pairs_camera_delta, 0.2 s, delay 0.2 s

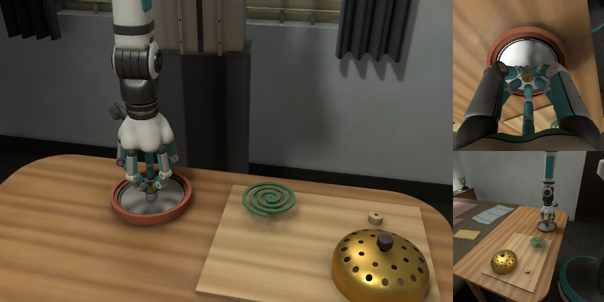R -153 58 912, 1 86 51, 99 7 -13, 25, tips 0 -22 146, 19 -6 146, 12 16 147, -12 16 146, -20 -7 146. Camera 570, -1 -86 -51

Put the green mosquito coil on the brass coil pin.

position x=+42 y=-39 z=-34 grip=+34 thumb thumb_x=+0 thumb_y=-18 thumb_z=+0 index index_x=+17 index_y=-6 index_z=+0 middle middle_x=+11 middle_y=+16 middle_z=+0 ring ring_x=-11 ring_y=+15 ring_z=+0 little little_x=-18 little_y=-6 little_z=+0
